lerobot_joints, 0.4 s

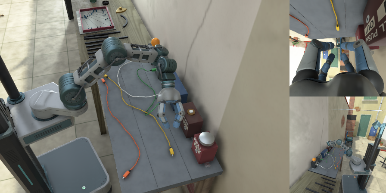R joints 40 -27 45 73 80 39 -9, 496 -459 129, -34 -70 -63, 44 -71 55, 35, tips 0 -27 158, 27 0 157, 0 27 158, -27 0 157. Torso joints 515. Camera 48 -985 990, 36 60 -71, 86 -52 0
{"j1.pos": 40.1, "j2.pos": -26.8, "j3.pos": 45.1, "j4.pos": 72.8, "j5.pos": 79.5, "j6.pos": 39.4, "j7.pos": -8.6, "grip.pos": 22, "thumb_x.pos": 0.0, "thumb_y.pos": -27.2, "thumb_z.pos": 157.6, "index_x.pos": 27.3, "index_y.pos": 0.0, "index_z.pos": 157.5, "middle_x.pos": 0.0, "middle_y.pos": 27.3, "middle_z.pos": 157.6, "ring_x.pos": -27.2, "ring_y.pos": 0.0, "ring_z.pos": 157.4, "t1.pos": 515.3}

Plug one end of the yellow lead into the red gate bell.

{"j1.pos": 45.3, "j2.pos": -27.9, "j3.pos": 43.9, "j4.pos": 86.2, "j5.pos": 64.9, "j6.pos": 31.3, "j7.pos": 3.9, "grip.pos": 22, "thumb_x.pos": 0.0, "thumb_y.pos": -27.6, "thumb_z.pos": 157.8, "index_x.pos": 27.7, "index_y.pos": 0.0, "index_z.pos": 157.6, "middle_x.pos": 0.0, "middle_y.pos": 27.6, "middle_z.pos": 157.8, "ring_x.pos": -27.6, "ring_y.pos": 0.0, "ring_z.pos": 157.5, "t1.pos": 515.1}
